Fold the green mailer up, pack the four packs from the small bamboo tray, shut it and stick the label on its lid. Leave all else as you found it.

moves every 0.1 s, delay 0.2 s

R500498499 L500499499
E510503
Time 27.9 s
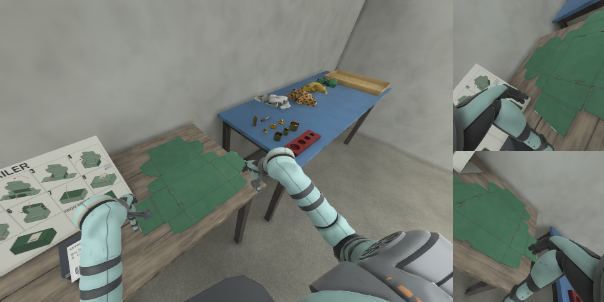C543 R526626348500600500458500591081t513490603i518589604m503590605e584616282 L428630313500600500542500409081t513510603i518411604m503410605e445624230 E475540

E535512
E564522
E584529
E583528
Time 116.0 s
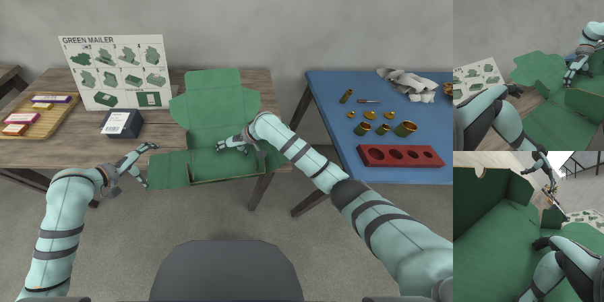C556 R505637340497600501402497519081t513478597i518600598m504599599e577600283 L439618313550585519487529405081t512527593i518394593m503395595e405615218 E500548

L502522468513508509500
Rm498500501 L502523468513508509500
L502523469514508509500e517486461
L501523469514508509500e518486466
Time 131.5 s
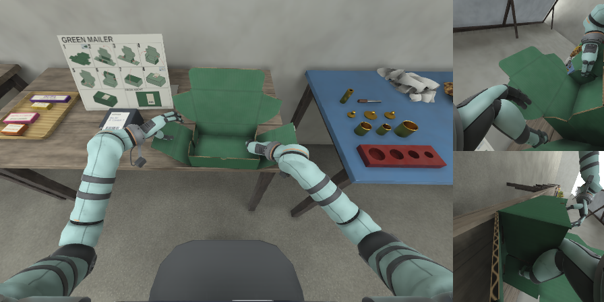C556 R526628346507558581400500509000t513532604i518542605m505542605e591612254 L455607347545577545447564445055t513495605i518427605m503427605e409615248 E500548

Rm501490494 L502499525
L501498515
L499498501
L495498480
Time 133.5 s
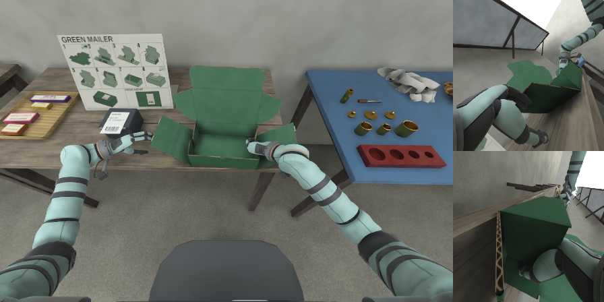C556 R526628346507558581400500509000t512532604i518542605m502542605e591612254 L428623339564569534439572467055t513495605i518427605m503426606e400610248 E500548

hold
L501498501
hold
hold
hold
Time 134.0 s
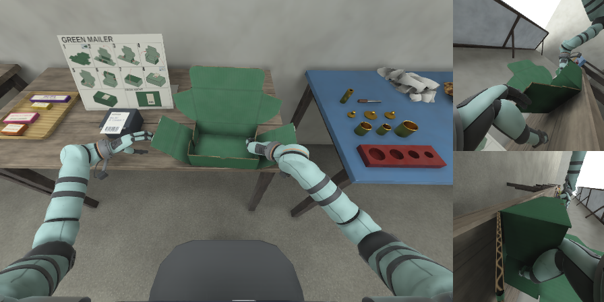C556 R526628346507558581400500509000t512532604i518542605m502542605e591612254 L428623339563569534439572467055t513495605i518427605m503426606e400610248 E500548

L508491508500502500500
L516483515500505500500
L521480512500506500500
L524479505500506500500
L526479502500507500500
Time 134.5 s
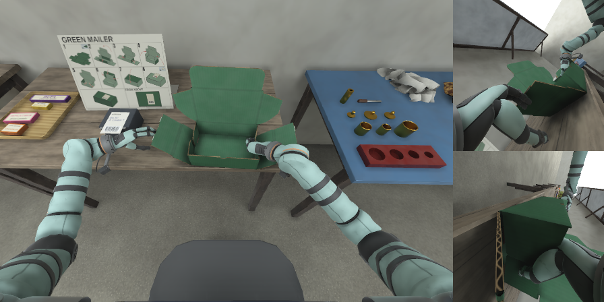C556 R526628346507558581400500509000t512532604i518542605m502542605e591612254 L432619342565569532438572469055t513495605i518427605m503426606e400608253 E500548

L525479503500507500500
L523484504500507501500
L521490504500507501500
L521492504500506501500
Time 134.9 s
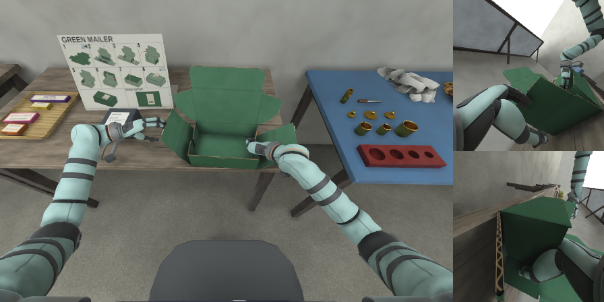C556 R526628346507558581400500509000t512532604i518542605m502542605e591612254 L442611344567569525435572475055t513495605i518427605m503426606e401606259 E500548

Ri498483491 L522492504500507501500i500499500
L527494506500509500500
L531497507500510500500
L529501506500510500500
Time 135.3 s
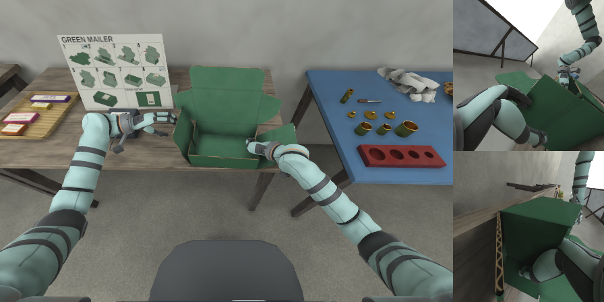C556 R526628346507558581400500509000t512532604i518542605m502542605e591612254 L452607346568571518431571483055t513495605i518428605m503426606e404604266 E500548

Ri499484492m502488493 L525504505500509500500
L521508504500507502500
L518511504500506505500i499498501
Rm500491494 L514513504500506507500
